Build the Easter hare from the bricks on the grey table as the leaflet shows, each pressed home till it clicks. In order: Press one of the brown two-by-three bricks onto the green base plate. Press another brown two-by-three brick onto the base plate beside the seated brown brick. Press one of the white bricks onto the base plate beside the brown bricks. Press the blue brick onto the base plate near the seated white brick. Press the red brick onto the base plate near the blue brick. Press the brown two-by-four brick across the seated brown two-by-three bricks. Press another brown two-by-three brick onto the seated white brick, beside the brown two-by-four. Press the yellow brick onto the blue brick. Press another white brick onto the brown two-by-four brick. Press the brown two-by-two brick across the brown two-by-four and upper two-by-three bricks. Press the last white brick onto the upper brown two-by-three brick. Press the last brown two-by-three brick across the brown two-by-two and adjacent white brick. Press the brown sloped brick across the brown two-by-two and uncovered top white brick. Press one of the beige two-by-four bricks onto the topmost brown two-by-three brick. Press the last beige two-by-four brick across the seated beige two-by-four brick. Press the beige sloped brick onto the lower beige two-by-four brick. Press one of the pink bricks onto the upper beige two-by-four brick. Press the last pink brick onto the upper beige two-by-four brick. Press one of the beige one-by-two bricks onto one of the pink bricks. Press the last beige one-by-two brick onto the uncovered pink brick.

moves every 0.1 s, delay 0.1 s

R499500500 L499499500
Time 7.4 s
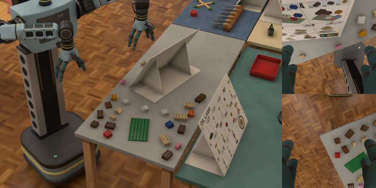C538 R418783654500600500574500567112t519434631i519566631m481566631r481434631e342728649 L501784727500600500426500433112t519566631i519434631m481434631r481566631e488742801

L496498500500505500500
L493495501500514500500
L487491501500528500500
R498499501 L481486502500543500500
L475481502500555500500
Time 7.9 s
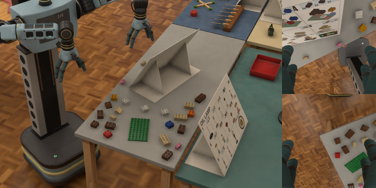C538 R419783654500600500574500567112t519434631i519566631m481566631r481434631e342729649 L498782727500600500414500448112t519566631i519434631m481434631r481566631e488742801

L469477502500561500500e498493499
L467475502500563500500e498492497
L467475502500563500500e498491496
L470477502500563500500e498492495
L474480502500563500500
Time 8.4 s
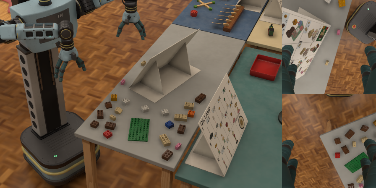C538 R418783654500600500574500567112t519434631i519566631m481566631r481434631e342728649 L486773728501600500405501532112t519566631i519434631m481434631r481566631e487739801

L480485502501555500500
L485489501501544500500
L491493501501529501500
hold
hold
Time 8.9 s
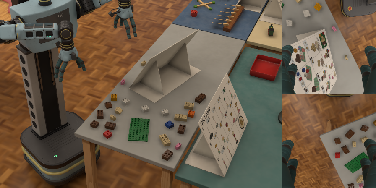C538 R418783654500600500574500567112t519434631i519566631m481566631r481434631e342728649 L480768728500600500446500584112t519566631i519434631m481434631r481566631e487738800

hold
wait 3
L498499500
L497499501
hold
hold
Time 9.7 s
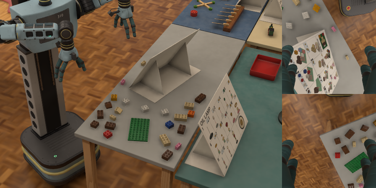C538 R418783654500600500574500567112t519434631i519566631m481566631r481434631e342728649 L479768728500600500448500585112t519566631i519434631m481434631r481566631e487738800

hold
R499501501t500501500i500499500m500499500r500501500
R499506503500497500500t500512500i500488500m500488500r500512500
R499514506500492500500
R499526510500485500500t500511499i500489499m500489499r500511499
R499538514500479500500t500511499i500490499m500490499r500510499
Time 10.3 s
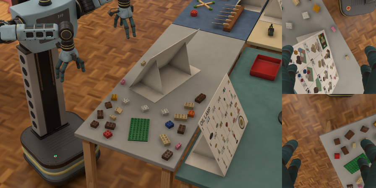C538 R418785655500600500572500569097t519444632i519557632m481557632r481443632e342729649 L479768728500600500448500585112t519566631i519434631m481434631r481566631e487738800

R498550519500474499500t500512500i500489500m500489500r500511500
R498560523500472499500t500513500i500488500m500488500r500512500
R498565525500471499500t500513500i500488500m500488500r500512500
R498567526500471500500t500512500i500488500m500488500r500512500
R498565525500471500500t500505500i500489500m500489500r500511500e519523495
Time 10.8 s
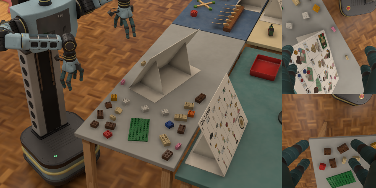C538 R418805662500600500544500590064t519462631i519541631m481541631r481459631e345737646 L479768728500600500448500585112t519566631i519434631m481434631r481566631e487738800

R498562524500471499500t500504500i500495500m500495500r500505500e520522497
R498554521500471499500i500495500m500495500r500505500
R498544518500472499500t500506499i500493499m500493499r500507499
R498532513500477499500t500501500i500498500m500498500r500502500
R499522509500484499500
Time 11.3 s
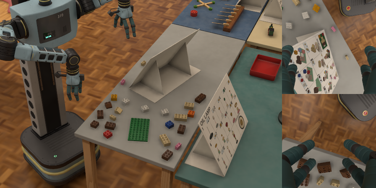C538 R418830671500600500504500600044t519470631i519531631m481531631r481469631e353746644 L479768728500600500448500585112t519566631i519434631m481434631r481566631e487738800

R499513505500491499500i500501500m500501500r500499500
hold
hold
hold
R499499500500500500500
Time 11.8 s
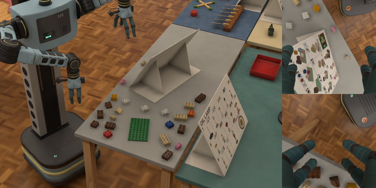C538 R418836673501600500489500599044t519470631i519530631m481530631r481470631e355748644 L479768728500600500448500585112t519566631i519434631m481434631r481566631e487738800

hold
B502502498
B507507493
B515515485
B523524477
B530531470
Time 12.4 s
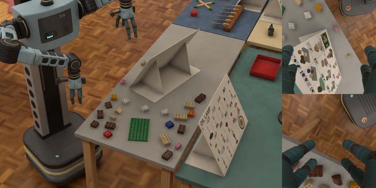C538 R420836672501600500492500600044t519470631i519530631m481530631r481470631e357749644 L483767725500600500450500587112t519566631i519434631m481434631r481566631e492738797

B536537464
B542542459
B546545455
B549547452
B550548451
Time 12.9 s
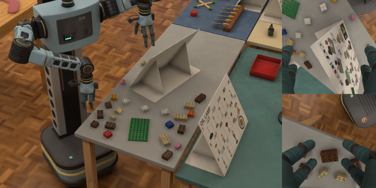C538 R437836663500600500507500600044t519470631i519530631m481530631r481470631e369749645 L507768706500600500463500593112t519566631i519434631m481434631r481566631e523738778

B549548452
B547546454
B543543457
B539539462
B533533467
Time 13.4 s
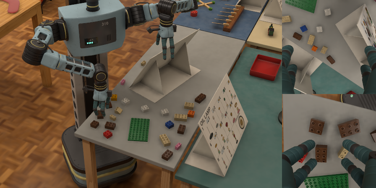C538 R454836649500600500523500597044t519470631i519530631m481530631r481470631e383748643 L530768680500600500479500598112t519566631i519434631m481434631r481566631e558738748

B526527474
B518519481
B510511490
hold
hold
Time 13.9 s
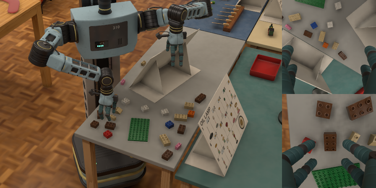C538 R461836642500600500530500595044t519470631i519530631m481530631r481470631e390748641 L539768667500600500486500599112t519566631i519434631m481434631r481566631e574738730

L498499501
hold
hold
hold
hold
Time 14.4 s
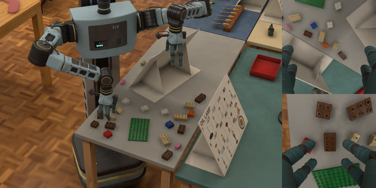C538 R460836642500600500530500595044t519470631i519530631m481530631r481470631e391748641 L538768668500600500486500599112t519566631i519434631m481434631r481566631e574738730

hold
R503507501500499500500 L499506499500494500500t500489500i500511500m500511500r500489500
R507516501500498500500 L501514495501487501500t500488500i500512500m500512500r500488500
R507523501 L503527490501473502500t500489500i500511500m500511500r500489500
R504526501 L505538485502460504500t500489500i500511500m500511500r500489500
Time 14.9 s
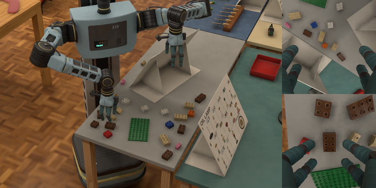C538 R462839642500600500529500596044t519470631i519530631m481530631r481470631e392750640 L538770667499600501478499597096t519556631i519444631m481444631r481557631e574739730

R501526501 L506550481503448504500t500489500i500511500m500511500r500489500
R499525501 L506559478504440504500t500489500i500511500m500511500r500489500e502514491
R499523501 L507564475505436504500t500491500i500511500m500511500r500489500e501514489
R499519501t500506500i500494500m500494500r500506500 L507567474506435504500t500496500i500504500m500504500r500496500e499513485
R499513501t500512500i500488500m500488500r500512500 L508568474507435503500t500497500i500504500m500504500r500496500
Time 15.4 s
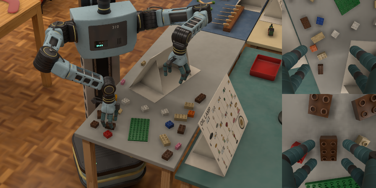C538 R462849642500600500528500596043t519470631i519530631m481530631r481470631e396755639 L541793658492600504416491554066t519540631i519458632m481458632r481542632e575744727

R500507501t500512500i500488500m500488500r500512500 L508569474508435503500t500498500i500503500m500503500r500497500
Rt500506500i500494500m500494500r500506500 L508569474509435502500t500491499i500513499m500513499r500487499
Rt500508497i500486495m500487495r500513495 L508569474510436502500t500497499i500504499m500504499r500496499
Rt500517492i500472487m500473487r500527487 L508567475511436501500t500501500i500499500m500499500r500501500
R500500501t500524488i500464480m500464480r500536480 L508563476512436501500e487520471
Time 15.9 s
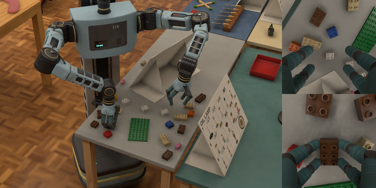C538 R462852642500600500528500596027t519479631i519522631m481521631r481478631e397757639 L544821647483598507408486464052t519534631i519466631m481466631r481534631e573751717

R502495500500497500500m500466481r500535481 L507554480512439500500r500503500
R505489499500492500500 L505544483512445500500
R515486497500477500500t500522490 L504532488510457500500
R525485494500462500500 L502522492507470500500
R539487490500448501500 L501512495503483499500
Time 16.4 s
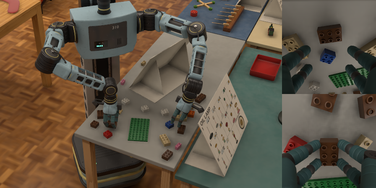C538 R465849642500600500514500599025t519480630i519521631m481521630r481479630e398756639 L547841639476597509460498408059t519537631i519462631m481462631r481538631e568759706

R549488487500440501500 L500505498501492499500
R556490485500436501500
R559491485501434500500
R556494486501434500500
R551496488501435500500
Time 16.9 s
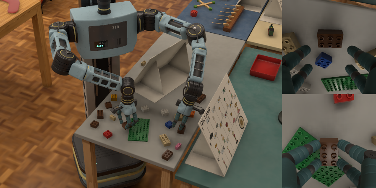C538 R486845636498600501434498575025t519480630i519521631m481521630r481479630e414759641 L547843638476597508470500405059t519537631i519462631m481462631r481538631e567761705

R542500490500441499500
R533503492500450499500
R521508494499466499500
R511511497499481499500
R504510499
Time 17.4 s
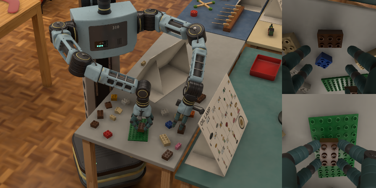C538 R502846632497600501401497512025t519480630i519521631m481521630r481479630e431766647 L547843638476597508470500405059t519537631i519462631m481462631r481538631e567761705

hold
hold
hold
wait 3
R498499501
R497499501
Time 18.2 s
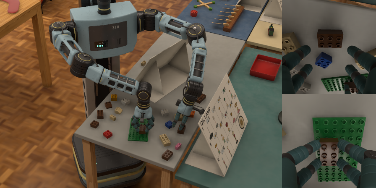C538 R503848631498600500400498508025t519480630i519521631m481521630r481479630e433768648 L547843638476597508470500405059t519537631i519462631m481462631r481538631e567761705

hold
hold
hold
R498500499500500499500
R497502497501499498500
R496504497
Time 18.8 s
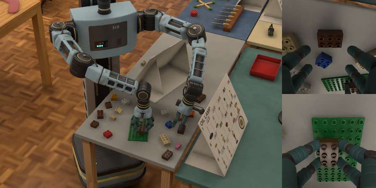C538 R502848631498600500400498508025t519480630i519521631m481521630r481479630e432768648 L547843638476597508470500405059t519537631i519462631m481462631r481538631e567761705

R497504498
R499503501
R501501503
R499500503
R497499502
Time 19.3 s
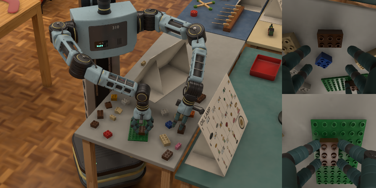C538 R502849631500600501400500508025t519480630i519521631m481521630r481479630e431769647 L547843638476597508470500405059t519537631i519462631m481462631r481538631e567761705

R496499499
R498500498
R499504499
R500508502
R500512502
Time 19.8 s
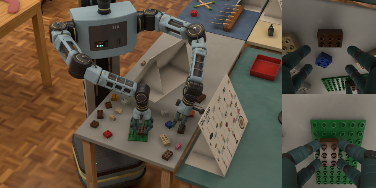C538 R502849630500600501400500508025t519480630i519521631m481521630r481480630e431769647 L547843638476597508470500405059t519537631i519462631m481462631r481538631e567761705

R499515502
R499514501
R499511501
R499506501
R499500501
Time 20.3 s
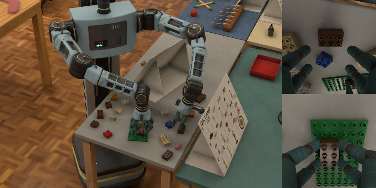C538 R502851631500600501400500508025t519480629i519521630m481521630r481480630e432770648 L547843639476597508470500405059t519537631i519462631m481462631r481538631e567761705

hold
R499500501
hold
hold
hold
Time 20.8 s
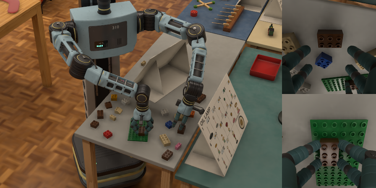C538 R502850631500600501400500508025t519480629i519521630m481521630r481480630e432770648 L547843638476597508470500405059t519537631i519462631m481462631r481538631e567761705

R498499501t500517494i500473488m500473488r500526488 L498507500
R498498501t500506498i500490497m500490497r500509497 L498515499
R499497501t500499500i500501500m500501500r500499500 L498520500
R499495501 L498518500t500494500i500506500m500506500r500494500
R499489501t500498500i500502500m500502500r500498500 L498513501t500488500i500512500m500512500r500488500
R498482502t500496500i500504500m500504500r500496500 Lt500488500i500512500m500512500r500488500
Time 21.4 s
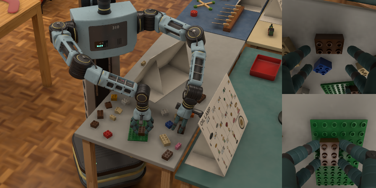C538 R502850631500600501400500508029t519478630i519524631m481523630r481478630e431769647 L547849638475597508470500405057t519536631i519463631m481463631r481537631e566764703

R496479507500495500500t500493500i500506500m500506500r500493500e495484497 Lt500488500i500512500m500512500r500488500
R493481514500488500500t500494501 L499501501t500501499i500500499m500513499r500488500
R488486524500474500500t500496501 Lt500498499i500503499m500509499
R484492535500459500500r500498501 L499500501t500488496i500518495m500512495r500489496
R479496546500447500500m500501501 L495495497t500478493i500532489m500523489r500478489
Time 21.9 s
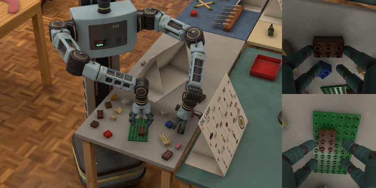C538 R500843634500600501400500496042t519471631i519529631m481529630r481471630e428763645 L547851638476597508470500405045t519530631i519468632m481481631r481519631e565764703

R475499554500439501500 L490489493t500471489i500541481m500530482r500471482
R473501560500435501500 L481484485t500473490i500542482m500522487r500478487
R471502562501433501500 L472481478t500472490i500543481m500517490r500483490
R471503563501432500500 L465481476
R472504562501432500500 L460483479500499500500t500473490
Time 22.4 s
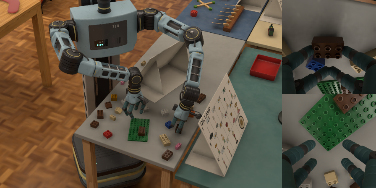C538 R491843656499600499436499423043t519471631i519530631m481530631r481470631e421759642 L542847634476597508470500405041t519526630i519469631m481495625r481506625e563763699

R473504559501433500500 L454485485500497500500
R475503555501433501500 L448487491500494500500
R479502547501435501500 L440490497501492500500
R483502539501439500500e509495504 L434492503501491500500
R487502528500451500500 L430495507501491500500e482492487
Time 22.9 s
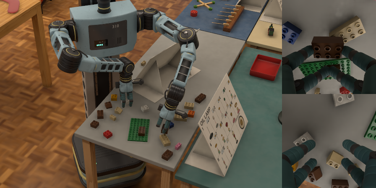C538 R481844679500600499527499404043t519470631i519530631m481530631r481470631e421758643 L523841627476597507475501403040t519526630i519469631m481495625r481506625e556761692

R490501520500465500500 L429496510501491500500e478491484
R494500512500481500500 L433498511501491500500
R497500506501491500500 L441501511501492500500
L456508509501494501500
L471514506501496501500
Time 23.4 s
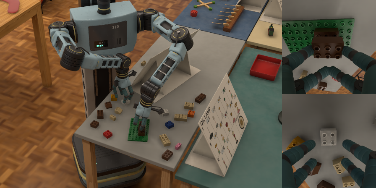C538 R477844687501600500569499428043t519470631i519530631m481530631r481470631e424756644 L495840630476597506487503401040t519526630i519469631m481495625r481506625e547757686

L485518503
L493517502
L498512502
hold
L500502501
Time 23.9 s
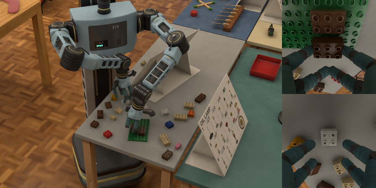C538 R477844687501600500569500428043t519470631i519530631m481530631r481470631e424756644 L488846631475597506491504400040t519526630i519469631m481495625r481506625e543760684

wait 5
R500500501
hold
hold
L502501501499500499500
L504503500498500499500
L503504500
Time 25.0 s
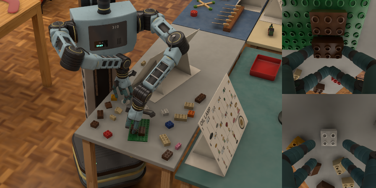C538 R477845687501600500569500428043t519470631i519530631m481530631r481470631e424756644 L488847631475597506491503400040t519526630i519469631m481495625r481506625e543761684

L502504500
L501503500
L502501500
L502500501
L502500503
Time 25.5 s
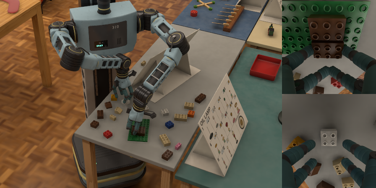C538 R477845687501600500569500428043t519470631i519530631m481530631r481470631e424756644 L489848631475597504491502400040t519526630i519469631m481495625r481506625e544761684

L499500503
L497500501
L497504500
L499508500
L500512501
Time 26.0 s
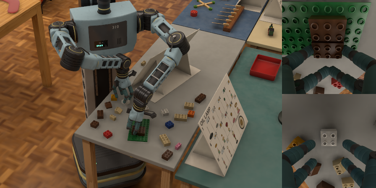C538 R477844687501600500569500428043t519470631i519530631m481530631r481470631e424756644 L489849631475597504491502400040t519526630i519469631m481495625r481506625e544761684

L500515501
hold
L500511501
L500507501
L500502501
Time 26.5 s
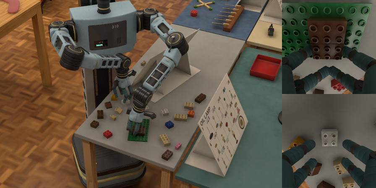C538 R477844687501600500569500428043t519470631i519530631m481530631r481470631e424756644 L490850631476597504491502400040t518525630i519469631m481495625r481506625e543762684

L500501501
hold
hold
R499508501 L500500501t500480494i500534488m500512493r500487493
R499516501499501501500 L500498501t500493499i500512498m500504498r500495498
